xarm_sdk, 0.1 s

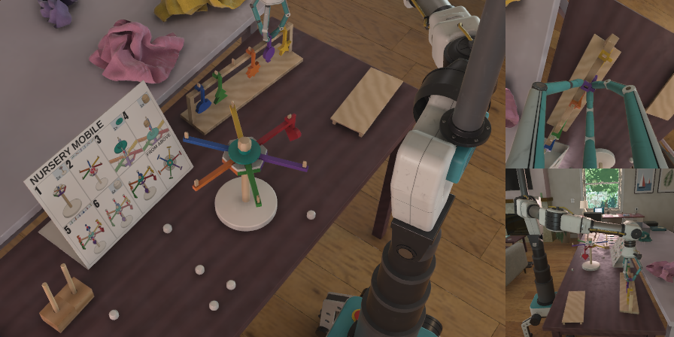R 643 -484 147, 4 -1 -100, -97 23 -5, 15, tips 0 -21 199, 8 6 200, -9 6 199. Base. Camera -123 904 1574, 31 -52 -79, -86 -50 -1
arm.set_servo_cartesian([642.5, -484.0, 147.3, -177.3, -0.1, -103.3])
arm.set_gripper_position(72)
arm.move_thumb(0.0, -20.7, 198.9)
arm.move_index(8.0, 5.7, 199.8)
arm.move_middle(-9.3, 5.7, 198.9)
base.move(0.0, 0.0, 0.0)

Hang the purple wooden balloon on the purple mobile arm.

arm.set_servo_cartesian([625.6, -479.6, 177.5, -177.4, -0.1, -103.3])
arm.set_gripper_position(0)
arm.move_thumb(0.0, -13.2, 196.9)
arm.move_index(-0.1, -1.5, 196.3)
arm.move_middle(-2.2, 0.6, 196.1)
base.move(0.1, 0.0, 0.0)
